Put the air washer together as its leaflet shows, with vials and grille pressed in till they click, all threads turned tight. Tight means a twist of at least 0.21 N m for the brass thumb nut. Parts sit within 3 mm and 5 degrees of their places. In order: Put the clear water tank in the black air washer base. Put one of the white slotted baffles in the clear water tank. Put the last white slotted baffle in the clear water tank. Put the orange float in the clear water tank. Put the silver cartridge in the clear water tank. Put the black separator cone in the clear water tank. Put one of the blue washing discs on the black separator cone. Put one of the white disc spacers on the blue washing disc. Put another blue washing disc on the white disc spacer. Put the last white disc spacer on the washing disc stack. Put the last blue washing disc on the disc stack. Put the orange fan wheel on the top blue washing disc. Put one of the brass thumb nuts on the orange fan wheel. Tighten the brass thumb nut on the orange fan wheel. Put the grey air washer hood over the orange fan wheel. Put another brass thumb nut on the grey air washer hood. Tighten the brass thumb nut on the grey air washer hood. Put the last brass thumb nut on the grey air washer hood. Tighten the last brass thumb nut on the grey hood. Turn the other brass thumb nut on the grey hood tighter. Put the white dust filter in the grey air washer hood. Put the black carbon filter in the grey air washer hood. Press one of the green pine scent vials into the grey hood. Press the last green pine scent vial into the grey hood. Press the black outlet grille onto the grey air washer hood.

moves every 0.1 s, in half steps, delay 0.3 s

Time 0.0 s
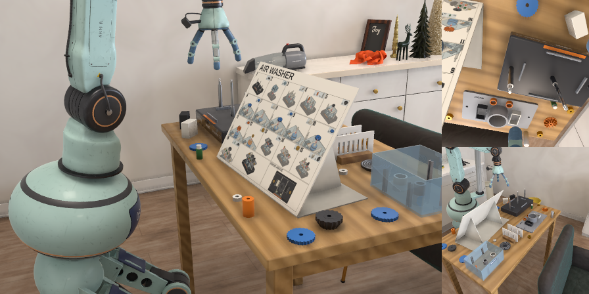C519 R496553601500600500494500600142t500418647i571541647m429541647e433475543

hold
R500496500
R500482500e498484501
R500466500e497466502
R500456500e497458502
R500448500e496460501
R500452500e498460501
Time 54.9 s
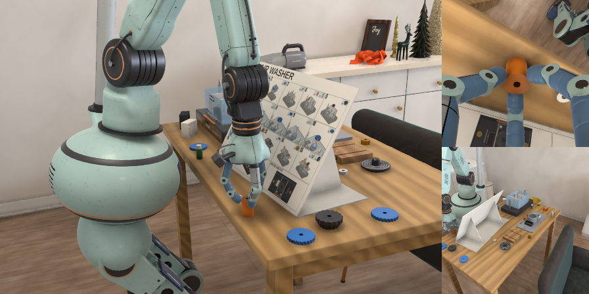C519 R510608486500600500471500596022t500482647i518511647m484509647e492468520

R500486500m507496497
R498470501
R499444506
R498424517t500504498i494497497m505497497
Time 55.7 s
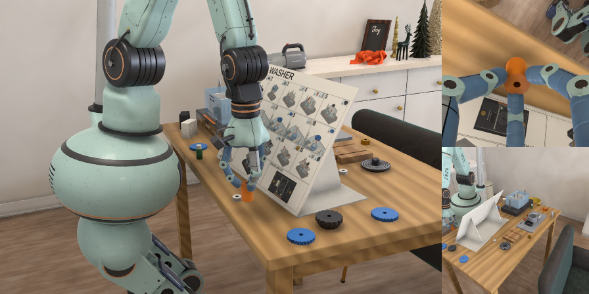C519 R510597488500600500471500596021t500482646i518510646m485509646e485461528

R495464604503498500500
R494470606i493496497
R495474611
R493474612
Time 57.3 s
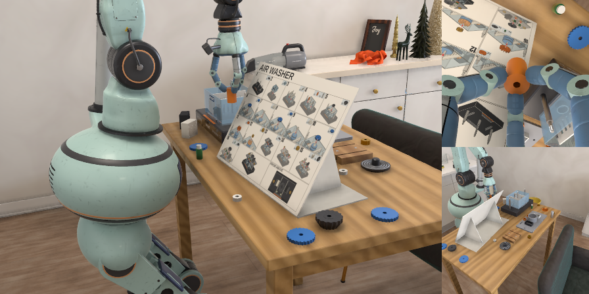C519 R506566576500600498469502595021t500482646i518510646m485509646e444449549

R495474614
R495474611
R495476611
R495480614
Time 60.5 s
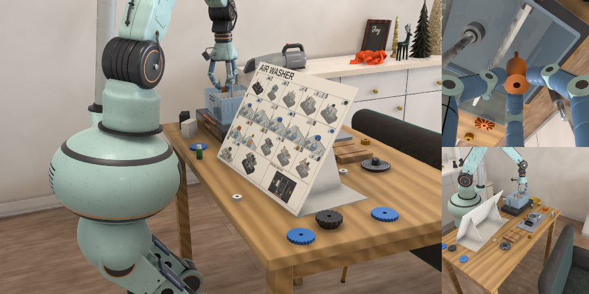C519 R503584657500600499468501595021t500482646i517511646m484509646e477466595

Rt500502499i498498499m503499499
Rt500501500i499500500m501500500
Rt500498500i502501500m498501500
Rt500498500
hold
Rt500499500
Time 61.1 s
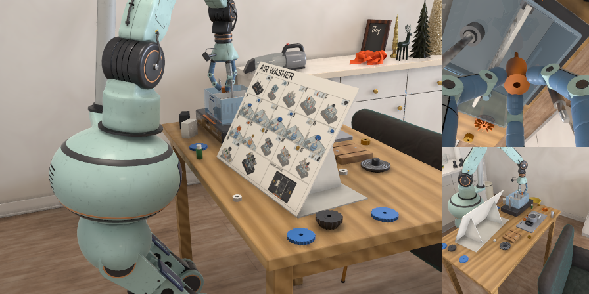C519 R503585657500600499468501595022t500482646i518511646m484509646e477467596

Rt500498500m498501500
hold
R500494500m498501500
R500482500i500500501
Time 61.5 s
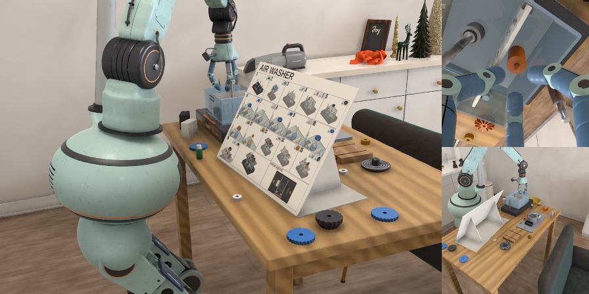C519 R503585657500600499468501595026t500480646i519512646m482510646e477467595

R500462500m499501501
R500442500t500499500
R500440500
R500458500
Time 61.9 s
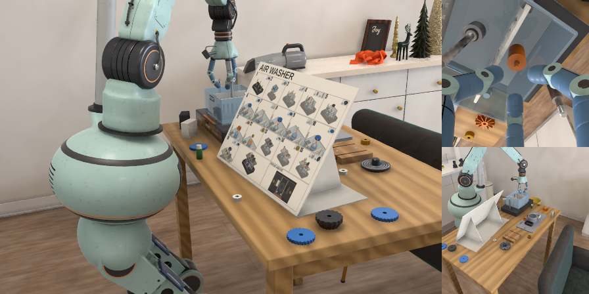C519 R503582657500600499468500595029t500478646i520512646m480511646e476466595

R500478500
hold
hold
hold
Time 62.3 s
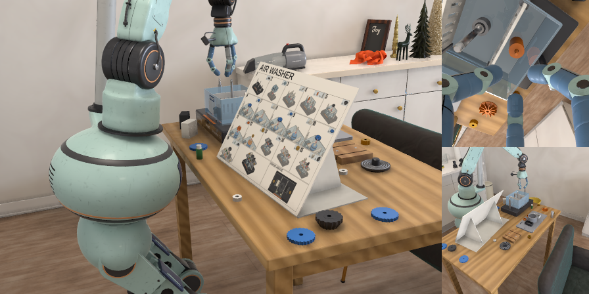C519 R503571657500600500468500595030t500477646i520512647m480512647e474463590

B500502500
B501507500
B502515500
B502523499
B503528499
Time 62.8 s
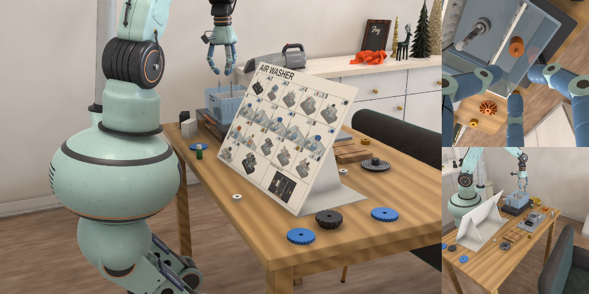C519 R503571657500600499468500595030t500477646i520512647m480512647e474462590

B504531499
B504532500
B504531500
B503527500
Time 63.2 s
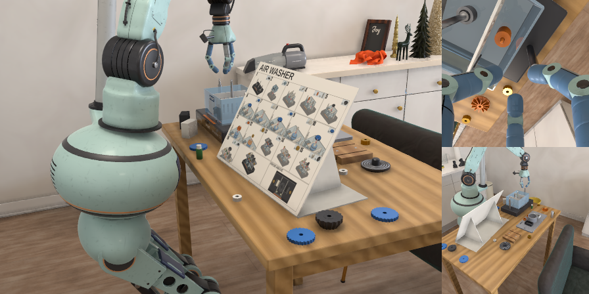C519 R501571666500600499469500595030t500477646i520512647m480512647e472462598

B502520500
B501514500
hold
hold
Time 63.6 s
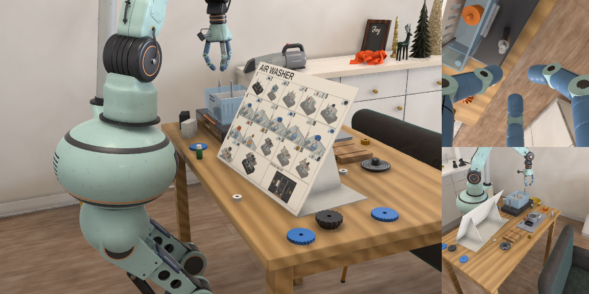C519 R498571680500600499469501595030t500477646i520512647m480512647e469462611

hold
hold
hold
hold
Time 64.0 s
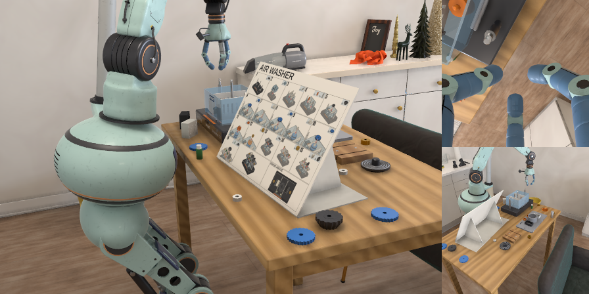C519 R498571683500600499469501595030t500477646i520512647m480512647e468462615

hold
hold
R504490499500504500500t500497501i503501500m498501500
R514484499500510500500
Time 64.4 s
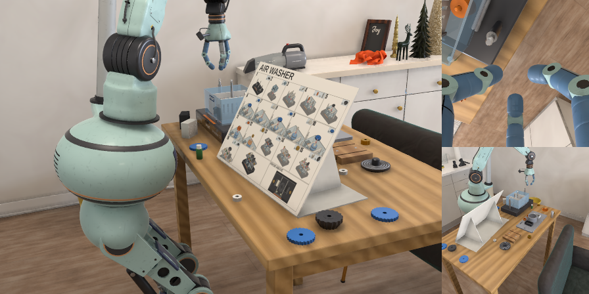C519 R498571682500600499469501595030t500477646i520512647m480512647e469462615

R542492496500516500500t500498500
R570506493500522500500
R592516494500526500500
R602524494500528500500
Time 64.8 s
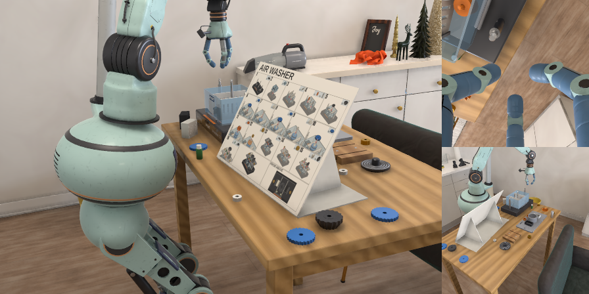C519 R500569682500600500473500596034t500475647i522512647m478512647e469462614

R604526493500530500500
R603524491500530497500
R603524491500528497500
R604526493500528497500
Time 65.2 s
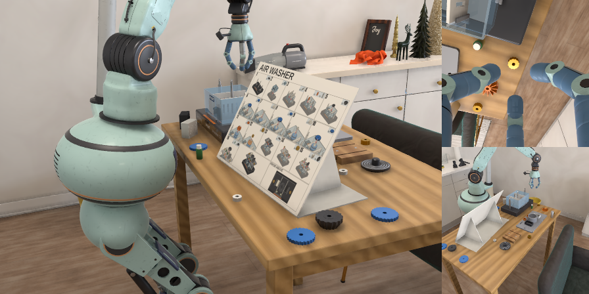C519 R520573681499600499493500600035t500474646i522513647m478513647e477467617

R605528494500528497500
R604526493502528499500
R603524491500530500500
R604526493500530497500
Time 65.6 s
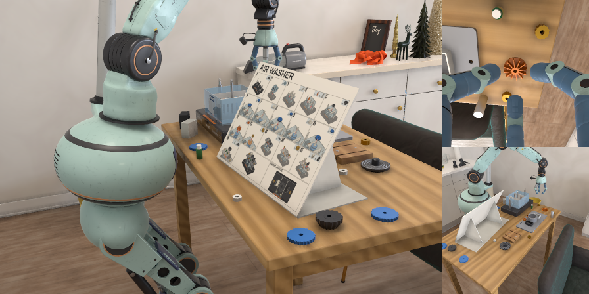C519 R543578679499600500515501599035t500474646i522513647m478513647e488476621

R604526493500528497500
R602526494500528497500
R595528494500528497500
R582530494502524499500
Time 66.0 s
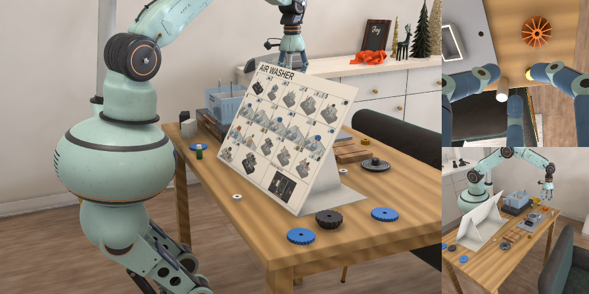C519 R565583677499600500536500593035t500474646i522513647m478513647e501490624

R550528497502518499500
R524524499500512497500
R507514500
hold
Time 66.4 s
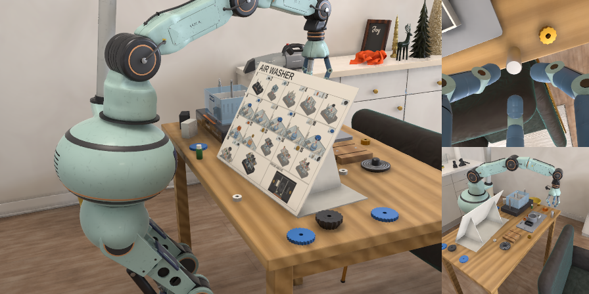C519 R584589675499600500553500585035t500474646i522513647m478513647e513511626

R500500500500500500500
hold
hold
R500510500
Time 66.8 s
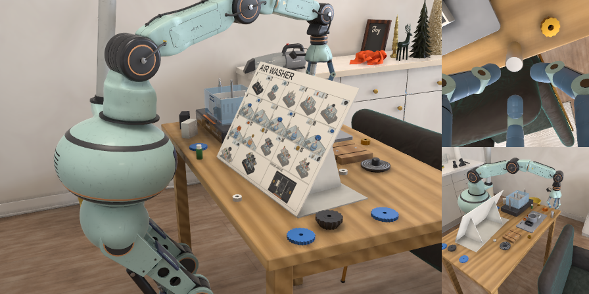C519 R586592675500600500556500583035t500474646i522513647m478513647e514516627

R499522498
R497536500
R498540501
R500536500
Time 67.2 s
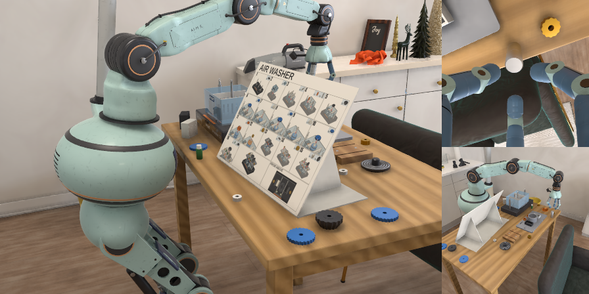C519 R586594675500600500556500583035t500474646i522513647m478513647e515517627

R500528500
R500514500
hold
R500500500
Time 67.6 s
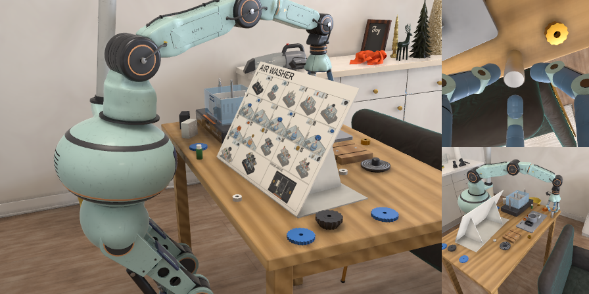C519 R586602675500600500556500583035t500474646i522513647m478513647e515520627

hold
hold
R502502499
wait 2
R500502500
hold
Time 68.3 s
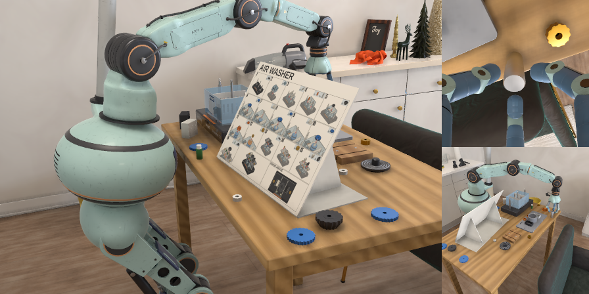C519 R586603675500600500556500583035t500474646i522513647m478513647e515520627

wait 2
Rt500505500i495497499m505497499
hold
Ri495497500m505497500
Rt500505500i496498500m504498500
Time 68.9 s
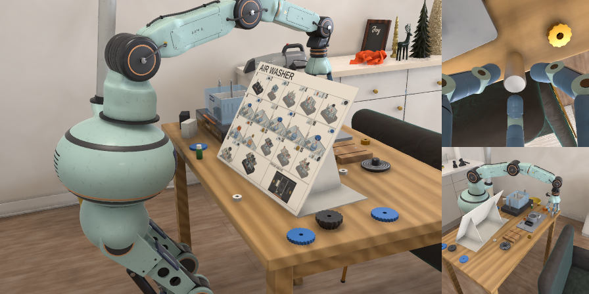C519 R586603675500600500556500583035t500474646i522513647m478513647e515520627

Ri496498500m504498500
Rt500505500i495498500m505497500
Rt500501500i499499500m501499500
Rt500504498i495497497m505497497
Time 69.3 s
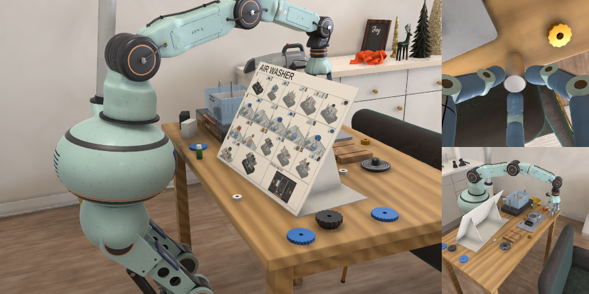C519 R586603675500600500556500583023t500480646i517510647m483510647e515520627

Rt500507496i492495495m509494494
Rm509495495
R500492500t500506497
R500482500
R498462497
